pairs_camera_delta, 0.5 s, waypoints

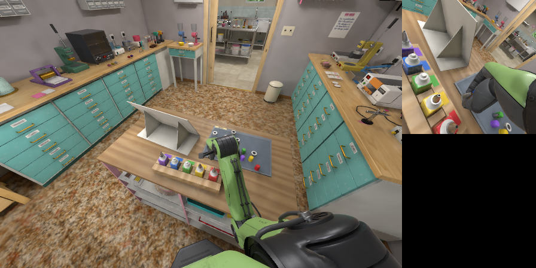R 47 105 653, 0 70 71, -18 -70 69, 4, tips 15 33 124, 16 61 125, 7 44 67, -10 41 60. Base. Head -17 46. Camera 709, 0 -70 -72

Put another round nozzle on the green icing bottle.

position x=-1 y=+0 z=+0 grip=-4 thumb thumb_x=+1 thumb_y=+6 thumb_z=-2 index index_x=+1 index_y=-5 index_z=-1 middle middle_x=+0 middle_y=+0 middle_z=+0 ring ring_x=+0 ring_y=+0 ring_z=+0 | base forward=+0 left=+0 turn_left=+4.1
